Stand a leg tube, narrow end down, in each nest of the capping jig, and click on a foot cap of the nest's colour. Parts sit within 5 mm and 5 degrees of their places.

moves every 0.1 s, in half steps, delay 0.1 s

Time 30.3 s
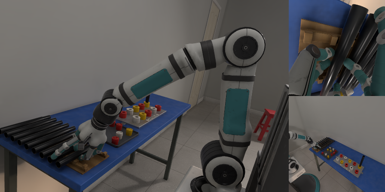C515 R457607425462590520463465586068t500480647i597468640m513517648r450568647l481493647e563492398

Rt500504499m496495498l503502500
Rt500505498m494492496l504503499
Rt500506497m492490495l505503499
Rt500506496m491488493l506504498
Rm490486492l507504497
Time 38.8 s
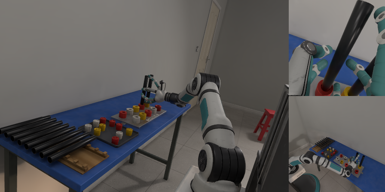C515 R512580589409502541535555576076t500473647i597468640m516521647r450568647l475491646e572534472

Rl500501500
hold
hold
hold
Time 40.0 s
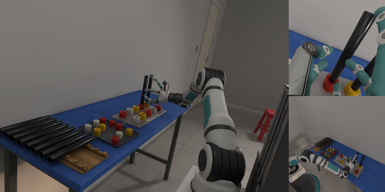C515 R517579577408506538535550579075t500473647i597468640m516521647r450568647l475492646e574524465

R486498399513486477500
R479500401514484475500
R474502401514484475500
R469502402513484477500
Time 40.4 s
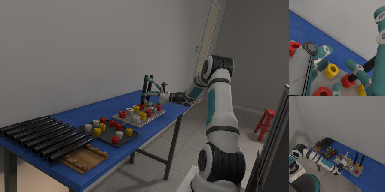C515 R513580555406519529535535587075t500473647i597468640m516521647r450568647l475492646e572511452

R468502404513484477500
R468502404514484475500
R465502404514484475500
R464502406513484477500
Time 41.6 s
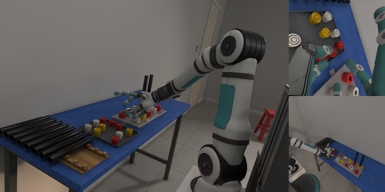C515 R488584492422561514511492599075t500473647i597468640m516521647r450568647l475492646e569492405

R457506410513484477500
R457506410513486477500
R456506412513486477500
R456506412513486477500
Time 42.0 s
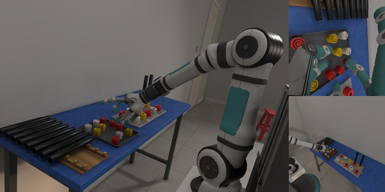C515 R478587472433573513497480598075t500473647i597468640m516521647r450568647l475492646e575491394

R454506413513486477500
R454508413513486477500
R454510413513486477500
R454510413513486477500
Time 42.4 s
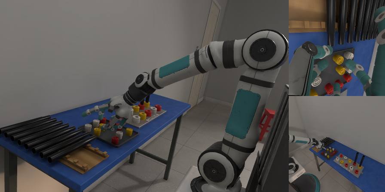C515 R469589455444582514485473595075t500473647i597468640m516521647r450568647l475492646e578492393

R454510413512486478500
R453512415512486478500
R452512419512486478500
R460514434509490484500
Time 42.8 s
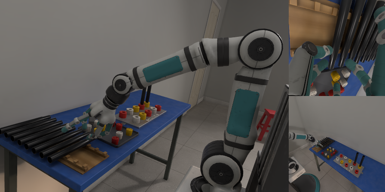C515 R457592433459589518467467589075t500473647i597468640m516521647r450568647l475492646e571491397

R471514455505494491500
R486508477501496496500
hold
hold
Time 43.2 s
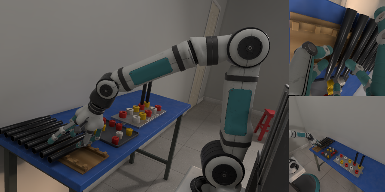C515 R453594427463591520463466587075t500473647i597468640m516521647r450568647l475492646e566492398

hold
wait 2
R503498503
R503500506
hold
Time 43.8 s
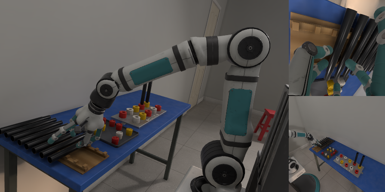C515 R453594427463591519463466587075t500473647i597468640m516521647r450568647l475492646e566492398

hold
hold
R495518506
R486538509
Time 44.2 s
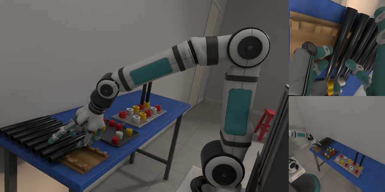C515 R453596428463591519463466587075t500473647i597468640m516521647r450568647l475492646e565492398

R482544511
R484540512
R489532509501500501500
R492522506
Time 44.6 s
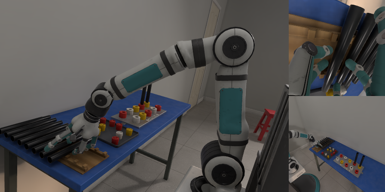C515 R449605430463591520463466586075t500473647i597468640m516521647r450568647l475492646e556493400

R497510503
R501500501500500500500
hold
hold
R501498501t500508500m495493500l508502500
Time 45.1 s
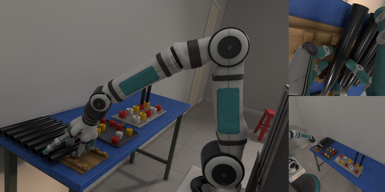C515 R448607430463591520463466586075t500473647i597468640m516521647r450568647l475492646e555493400

hold
Rl507502500
Rt500503499
Rt500505499m496495498l503502500
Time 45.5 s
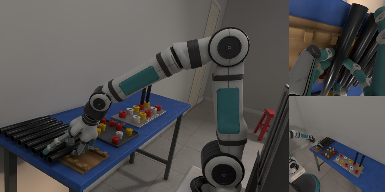C515 R448607430463591520463466586068t500480647i597468640m513517648r450568647l481493647e555493400

Rt500506498m495493496l505502499
Rt500507498m493490495l506503499
Rt500507497m492488493l506503498
Rm491487492l506503497
Rt500505496m491486491l506503496
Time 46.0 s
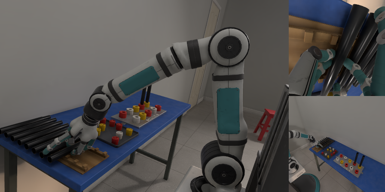C515 R448607430463591520463466586066t500482647i597468640m512517648r450568647l483494648e555493400

hold
hold
R505472507499502501500
R510446519497504506500
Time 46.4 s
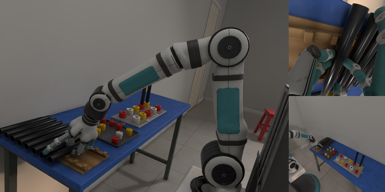C515 R448605431463591520464466587066t500482646i597468640m512517647r450568647l483494647e556493400

R519432541491508516500
R529430564486512522500
R534436579484516526500
R537448584484516526500
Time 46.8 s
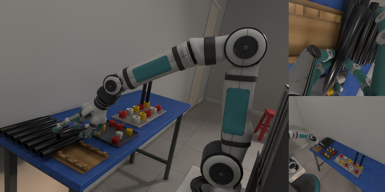C515 R453591441453587516474469591066t500482646i597468640m512517647r450568647l483494647e566492399

R539456589484516526500
R539460591484516526500
R539466594484516526500
R539470594484516526500
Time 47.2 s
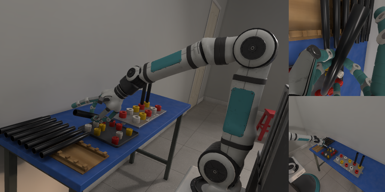C515 R461581463436576512493479597066t500482646i597468640m512517647r450568647l483494647e573491396

R539474594484516526500
R539476594484516526500
R539476594484518526500
R539478594484518526500
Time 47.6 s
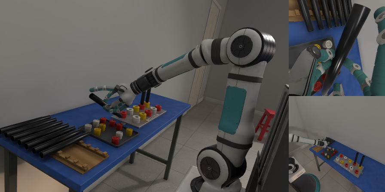C515 R470575484423563512509491599066t500482646i597468640m512517647r450568647l483494647e570492401

R539480594484516526500
R538482596484516526500
R539484597484516526500
R540486596484516526500
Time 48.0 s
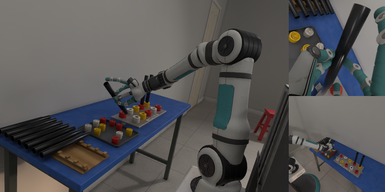C515 R477571503415550515520505598066t500482646i597468640m512517647r450568647l483494647e567493410

R539488594486518528500
R539488594485518529500
R539488594483516528500
R539490594484516526500
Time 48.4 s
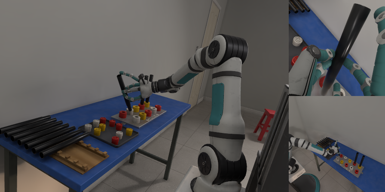C515 R485568525408533520529522593066t500482646i597468640m512517647r450568647l483494647e565496424

R539492594484518526500
R539494594484518526500
R539496594484516526500
R539498594486516528500
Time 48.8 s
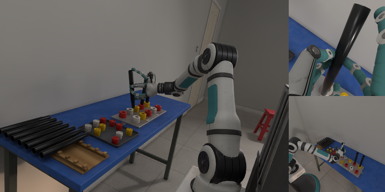C515 R495566549406516530534542584066t500482646i597468640m512517647r450568647l483494647e566505444

R539500594486518528500
R537504590486518525500
R531508573488512519500
R523508553495508512500
